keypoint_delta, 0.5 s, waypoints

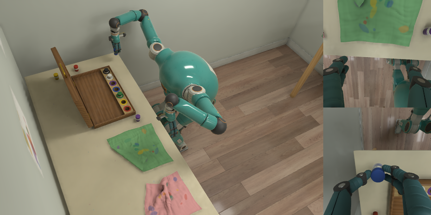R -229 1451 1690, 0 100 1, 51 1 -86, 23, tips 0 -20 145, 12 19 146, -12 21 147. L 143 1412 999, 0 100 0, -47 0 88, 126, tips 0 75 145, 12 -74 147, -12 -74 147. Base. Camera 1554, 6 78 62, 100 -8 0

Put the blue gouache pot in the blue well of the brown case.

R510490390508500487492500513t500509497i500494498m500493498 L500500500 B500500500
